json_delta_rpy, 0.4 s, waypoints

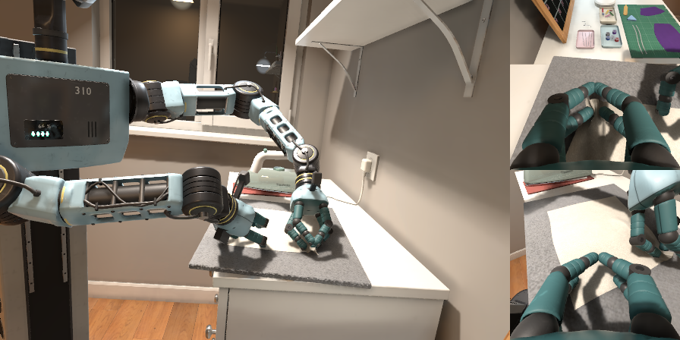R 450 255 898, -20 80 -57, 97 24 0, 0, tips 19 -2 131, 19 12 131, -19 36 131, -19 -33 131. L 566 322 895, 53 -55 -65, -72 -69 0, 0, tips 19 4 131, 19 -5 132, -19 -10 125, -19 14 126. Camera 898 -252 1182, -65 73 -21, 73 68 9

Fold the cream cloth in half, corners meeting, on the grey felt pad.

{"right": {"position": {"x": 1.6, "y": 1.2, "z": -7.0}, "rotation": {"roll": -0.3, "pitch": -0.1, "yaw": -0.3}, "thumb": {"thumb_x": 0.0, "thumb_y": 20.8, "thumb_z": -14.2}, "index": {"index_x": 0.0, "index_y": -34.9, "index_z": -21.5}, "middle": {"middle_x": 0.0, "middle_y": -39.5, "middle_z": -13.2}, "ring": {"ring_x": 0.0, "ring_y": 38.9, "ring_z": -14.1}}, "left": {"position": {"x": 1.4, "y": 1.7, "z": -4.4}, "rotation": {"roll": 0.2, "pitch": -0.2, "yaw": -0.1}, "thumb": {"thumb_x": 0.0, "thumb_y": -25.5, "thumb_z": -15.0}, "index": {"index_x": 0.0, "index_y": 37.3, "index_z": -26.9}, "middle": {"middle_x": 0.0, "middle_y": 13.2, "middle_z": -5.1}, "ring": {"ring_x": 0.0, "ring_y": -17.8, "ring_z": -6.9}}}
